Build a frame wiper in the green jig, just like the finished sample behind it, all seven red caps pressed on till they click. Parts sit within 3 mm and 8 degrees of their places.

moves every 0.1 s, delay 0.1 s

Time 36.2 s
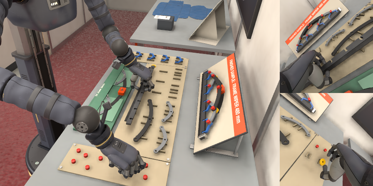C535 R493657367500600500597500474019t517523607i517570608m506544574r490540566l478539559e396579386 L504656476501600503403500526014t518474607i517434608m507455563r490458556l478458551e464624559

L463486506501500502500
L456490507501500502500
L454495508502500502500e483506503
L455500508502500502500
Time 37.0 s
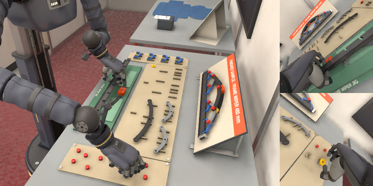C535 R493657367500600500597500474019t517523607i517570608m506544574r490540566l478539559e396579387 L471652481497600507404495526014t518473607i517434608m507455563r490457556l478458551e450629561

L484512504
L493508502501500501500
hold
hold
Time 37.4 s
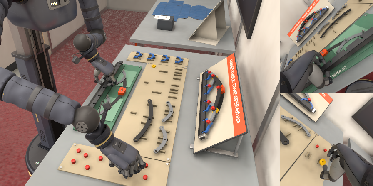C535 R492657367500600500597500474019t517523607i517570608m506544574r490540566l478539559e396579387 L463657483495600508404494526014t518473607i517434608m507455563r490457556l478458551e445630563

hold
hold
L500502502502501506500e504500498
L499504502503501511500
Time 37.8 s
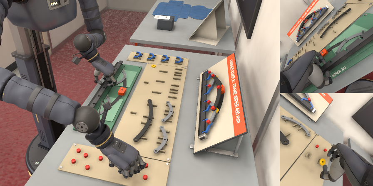C535 R492657367500600500597500474019t517523607i517570608m506544574r490540566l478539559e396579387 L463657483494599508404492526014t518473607i517434608m507455563r490457556l478458551e445630563

L500504501503500508500
L500503501
L500504501501500502500
L500505500500500503500
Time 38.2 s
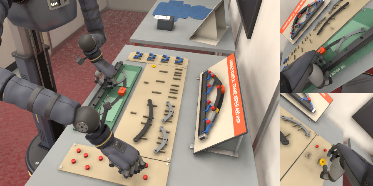C535 R492657367500600500597500474019t517523607i517570608m506544574r490540566l478539559e396579386 L462659483484598512405482526014t518473607i517434608m507455563r490457556l478458551e445630562

L500503498500500502500
L500501498
hold
L500501499499500501500
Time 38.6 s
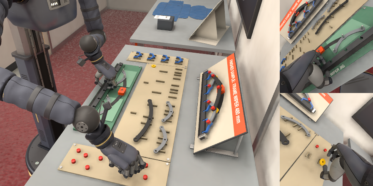C535 R493657367500600500597500474019t517523607i517570608m506544574r490540566l478539559e396579386 L462660483482598512406479526014t518473607i517434608m507455563r490457556l478458551e445630561

L501501499
L502500499499500499500
L502501499498500494500
L500502500498500490500
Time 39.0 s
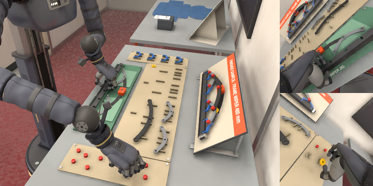C535 R492657367500600500597500474019t517523607i517570608m506544574r490540566l478539559e396579386 L462660483481598511406479526014t517473607i517434608m507455563r490457556l478458551e445630562

L499502501498500491500
L499503501498500494500
L499502501499500497500
hold
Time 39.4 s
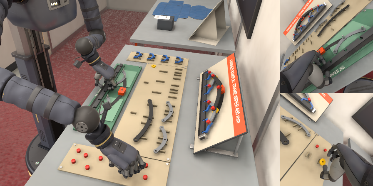C535 R492657367500600500597500474019t517523607i517570608m506544574r490540566l478539559e396579386 L463661482494599508404492526014t517474607i517435608m507455563r490457556l478458551e444631564

hold
Lt500498499i501503499
Lt499500500i500501500
Lt500502500i500499500
Lt499503500i499497500
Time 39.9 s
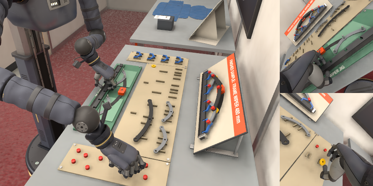C535 R492657367500600500597500474019t517523607i517570608m506544574r490540566l478539559e396579386 L463661483495600508404493526014t517474607i518434608m507455563r490457556l478458551e444631564

Lt499505501i499495500
Lt499504500i499493501m500501503r500501502l500501501
Lt500502499i499494500m500501506r501503503l501503503
Li499495501r500501505l500501504
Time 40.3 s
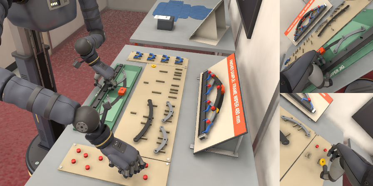C535 R492657367500600500597500474019t517523607i517570608m506544574r490540566l478539559e396579386 L463661483494600508404492527021t516479607i517430607m507456564r490458557l478459551e444631565

Lm500500506r500501503l501501503
Li499497501m500500506r499499505l501501506
L501498500r500501505
L501492500r500501505
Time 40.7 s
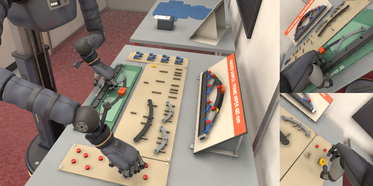C535 R492657367500600500597500474019t517523607i517570608m506544574r490540566l478539559e396579386 L463661483494600508404493527022t517479606i517428607m507457571r490459561l479461555e444631565

L505487510t500495500i500504500
L513483527499499499500i501505500e511496524
L521485544i501505500e515493543
L526490555499500499500i500505500e514488557
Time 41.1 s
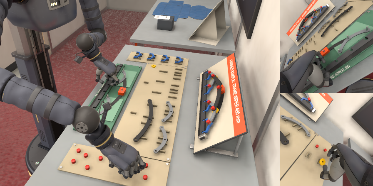C535 R492657367500600500597500474019t517523607i517570608m506544574r490540566l478539559e396579386 L465656488495600507404493526018t517475606i517429608m507456574r490460566l479461559e446630569

L528494560498500499500i500503500e512482565
L528496560t500499500e511474568
L528498559499499499500t500501499i500502499e510465568
L528499559499499498500t501498499i501505498m500500498r500500498l500499498e509455568
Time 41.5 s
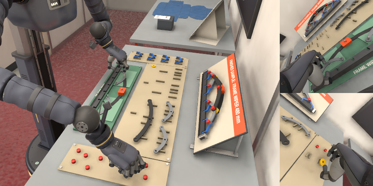C535 R493657367500600500597500474019t517523607i517570608m506544574r490540566l478539559e396579386 L478653516496600505403495526014t517473606i517433608m507456574r490460566l479461559e452618604

L527500560499499499500t501500500i500501500m500500501r500499500l500499500
L527500560499499499500t500497500i500502500m500500499r500500499l500500499
L528501560498499499500t500500501i500497501m500500501r500500501l500500501
L528503560498499498500e517417543
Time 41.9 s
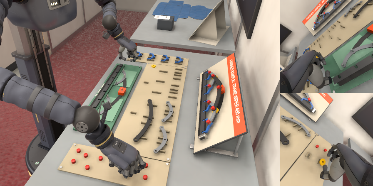C535 R492657367500600500597500474019t517523607i517570608m506544574r490540566l478539559e396579387 L490653542498600503403497525011t517472606i518436607m507457573r490460565l479461558e456590630

L527504558l500500501
L525505553499500499500
L520506542
L514507529
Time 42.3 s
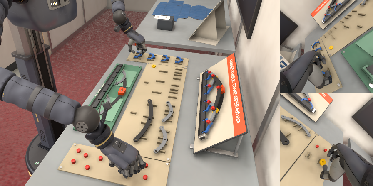C535 R493657367500600500597500474019t517523607i517570608m506544574r490540566l478539559e396579386 L501655567500600500403500524012t517472607i518433608m507457574r490460566l478461559e465559638

L508505517
L503502508
hold
hold
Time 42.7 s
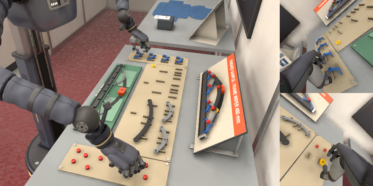C535 R492657367500600500597500474019t517523607i517570608m506544574r490540566l478539559e396579386 L504657573500600500403500524013t517472607i518433608m507457574r490460566l478461559e467554637

hold
hold
L499506500
L499511500
L500512500
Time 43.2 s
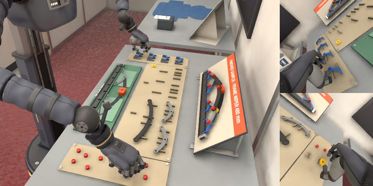C535 R492657367500600500597500474019t517523607i517570608m506544574r490540566l478539559e396579386 L504659573500600500403500524013t517472607i518433608m507457574r490460566l478461559e465558638

L500510500t500496500i500504500
L500507500t500495500i500505500
L500503500i500505500
L500501500i500505500
